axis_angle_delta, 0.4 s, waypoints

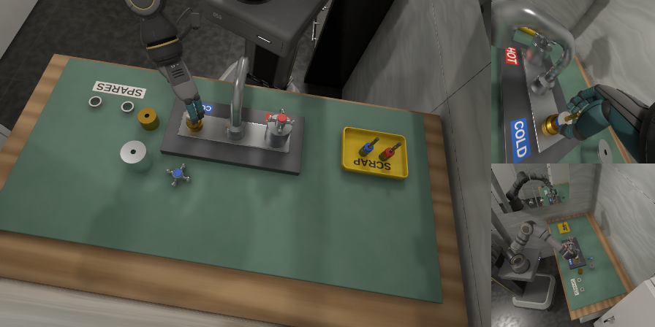R 512 121 103, 2 3 -100, 53 85 3, 30, tips 13 18 105, 21 60 105, 6 61 106. Base. Camera 752 372 616, -35 -16 -92, -53 85 5

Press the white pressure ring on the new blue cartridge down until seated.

position: 0.0 0.0 0.6; rotation: -0.61 0.77 0.18 0.1; gripper: 3.3; thumb: -0.1 -0.2 0.0; index: 0.0 0.2 0.0; middle: 0.0 0.1 0.0
base: 0.0 0.0 0.0
